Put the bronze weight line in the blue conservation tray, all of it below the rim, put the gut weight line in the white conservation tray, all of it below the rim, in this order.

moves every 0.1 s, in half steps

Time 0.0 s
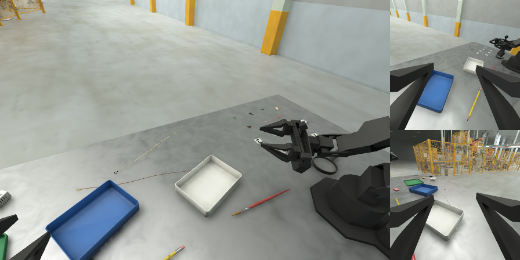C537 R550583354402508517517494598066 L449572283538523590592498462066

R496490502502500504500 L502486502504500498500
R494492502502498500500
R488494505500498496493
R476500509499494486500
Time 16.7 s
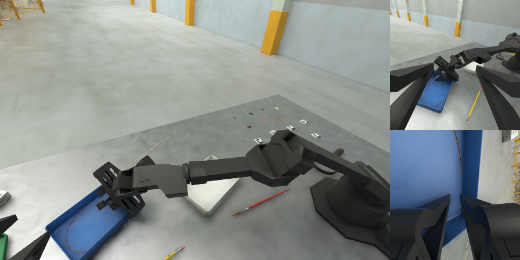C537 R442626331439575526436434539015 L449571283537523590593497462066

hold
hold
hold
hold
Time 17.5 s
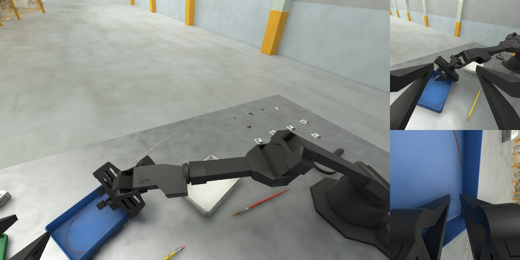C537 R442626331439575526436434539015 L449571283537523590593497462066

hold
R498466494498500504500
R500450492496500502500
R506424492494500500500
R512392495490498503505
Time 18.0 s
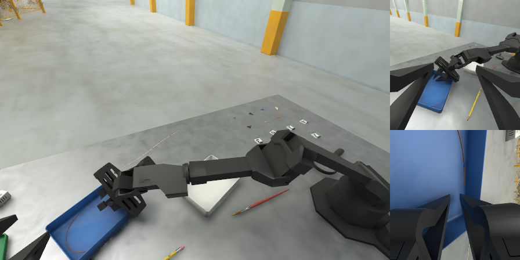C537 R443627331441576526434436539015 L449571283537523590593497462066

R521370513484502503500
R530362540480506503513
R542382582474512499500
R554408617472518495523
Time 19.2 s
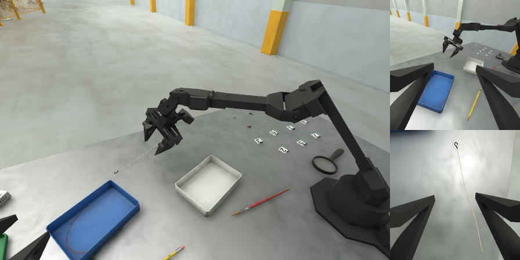C537 R471612374464593497440479577064 L449571283537523590592497462066

R561464627470522496500
R561492625470522496500
R556516617472522495500
R548528604474520497500
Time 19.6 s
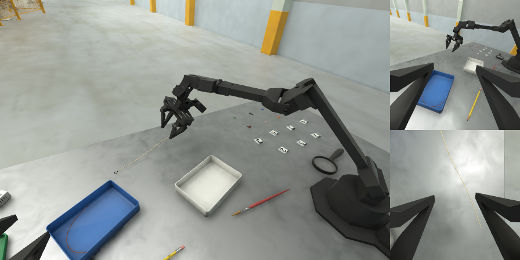C537 R480612391467594487448494585064 L449571283537523590592497462066

R534532582478516499500
R517532561484510501500
R502522536
R493510518498502506500
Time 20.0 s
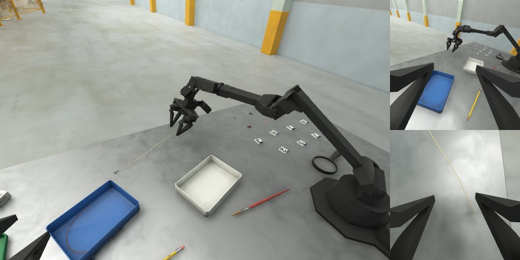C537 R487623404470593476457509590064 L449571283537523590592497462066

R488492509
hold
hold
hold
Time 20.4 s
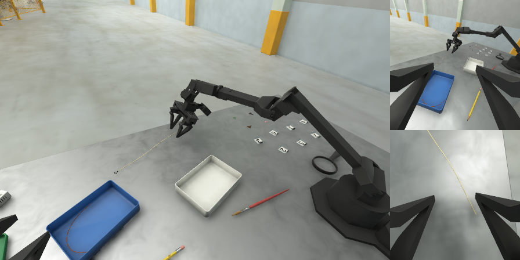C537 R486623405468592477457507590064 L449571283537523590592497462066

R500506498
R502516496
R502522496
R502514496
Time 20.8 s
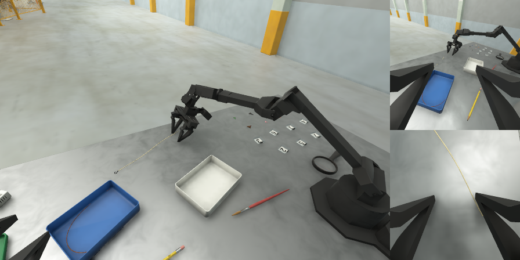C537 R486625405467592478457506590063 L449571283537523590592497462066

R504520494498498498503
hold
hold
R494506500502500502500
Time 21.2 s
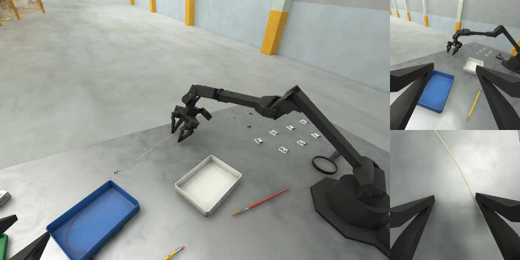C537 R487627404468592476457509590064 L449571283537523590592497462066

hold
hold
R500502496504500500500
R506500492506500496492
R513498487509500489500
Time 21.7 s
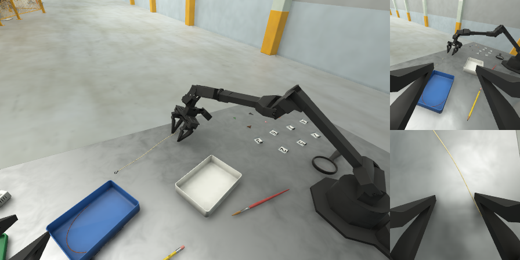C537 R487628404468592478457507590057 L449571283537523590592497462066

R521496479511498479482
R529494472513498471500
R530492466514496465481
R530492460516496461500
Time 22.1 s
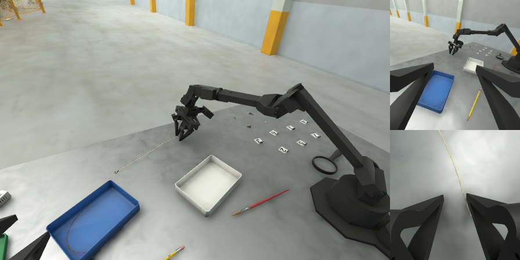C537 R492628403480597485459505591032 L449571283537523590592497462066

R526490457518496461484
R522490455518496461500
R516490455518496465492
R510490459519496473500
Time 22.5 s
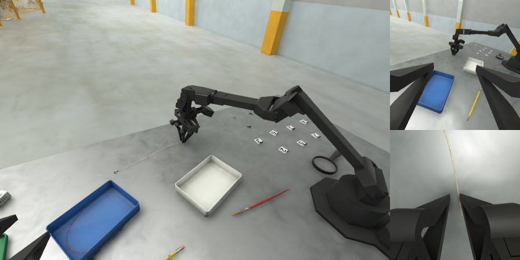C537 R496627399500600495459505591015 L449571283538523590592497462066

R504490468517496483500
R501492474
R499490476506496494500
hold
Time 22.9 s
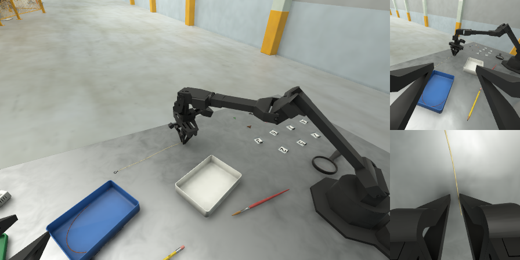C537 R497627398505600502459501591013 L449571283538523590592497462066

hold
R495492488500494500500
R494494496500492500496
R494494498
